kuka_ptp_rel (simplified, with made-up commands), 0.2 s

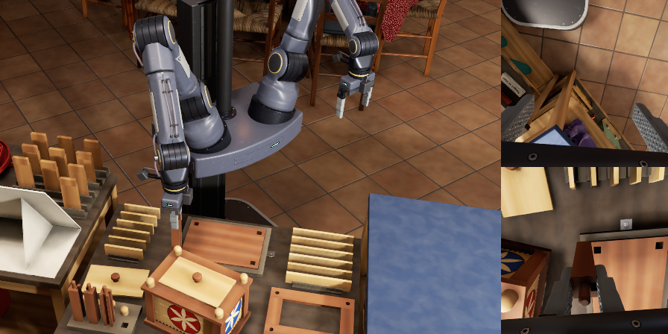R joints 32 15 -5 112 -22 43 -64, 330 -440 168, 0 0 -100, -67 75 0, 24. L joints -6 1 -1 120 -22 63 16, 332 240 282, 0 0 -100, 0 100 0, 110. Torso joints 477. Base. Camera 1396 -1118 1350, -59 52 -62, 63 77 4

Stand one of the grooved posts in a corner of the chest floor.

R: PTP_REL {A1 -2.52, A2 0.84, A3 -0.03, A4 3.56, A5 -2.01, A6 -3.32, A7 5.51}
R: GRIP(0.0)
